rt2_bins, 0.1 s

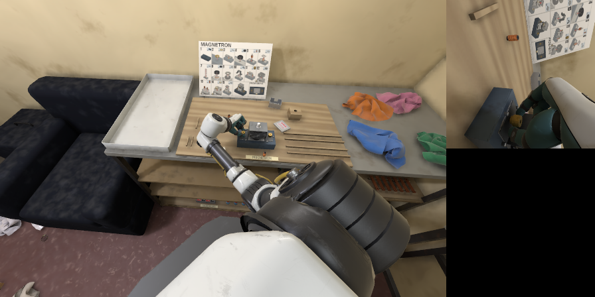R 400 -479 73, -48 -49 -72, 70 -71 2, 9, tips 15 31 125, 15 64 126, 7 45 63, -10 43 56, -22 42 50. Base. Head -41 53. Camera 48 -53 677, 45 -39 -80, -65 -76 0

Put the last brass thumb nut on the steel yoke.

0 128 128 128 128 128 128 222 128 128 128 128 128 128 128 128 130 128 128 129 128 128 129 128 128 128 128 128
